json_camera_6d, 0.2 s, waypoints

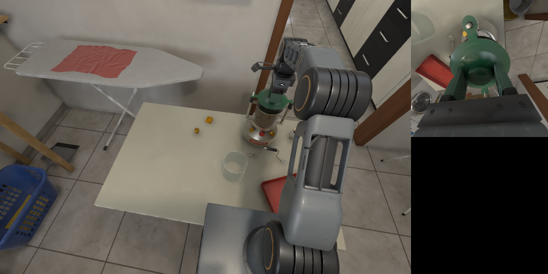R 278 -174 767, -1 57 82, 23 -80 55, 56. Base. Camera 812, 0 -56 -83
{"arm": {"position": [0.278, -0.174, 0.767], "rotation": [-0.974, -0.191, 0.122, 0.226, -0.802, 0.552], "gripper": 0.056}, "base": [0.000, 0.000, 0.000]}

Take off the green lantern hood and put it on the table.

{"arm": {"position": [0.278, -0.174, 0.767], "rotation": [-0.975, -0.181, 0.126, 0.220, -0.805, 0.552], "gripper": 0.016}, "base": [0.000, 0.000, 0.000]}
